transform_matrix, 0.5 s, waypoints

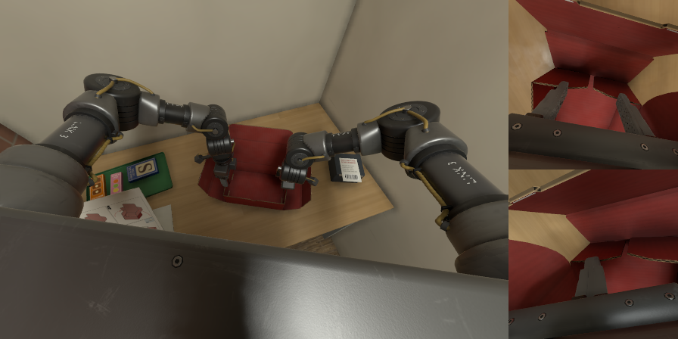R 495 -71 870, 41 0 -91, -91 0 -41, 0. L 465 169 873, 0 0 -100, 100 -1 0, 75. Base. Head 8 60. Camera 111 9 1566, 49 7 -87, 14 -99 0
right matrix: -0.004 -0.912 0.411 0.495 -1.000 0.004 -0.001 -0.071 -0.001 -0.411 -0.912 0.870; gripper: 0.000
left matrix: 0.007 1.000 -0.004 0.465 1.000 -0.007 -0.001 0.169 -0.001 -0.004 -1.000 0.873; gripper: 0.075
base: 0.000 0.000 0.000
head: 0.136 1.053

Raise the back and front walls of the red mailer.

right matrix: -0.069 -0.939 0.336 0.487 -0.997 0.073 -0.002 -0.082 -0.022 -0.335 -0.942 0.900; gripper: 0.040
left matrix: 0.010 1.000 0.003 0.463 1.000 -0.010 -0.002 0.167 -0.002 0.003 -1.000 0.864; gripper: 0.076
base: 0.000 0.000 0.001
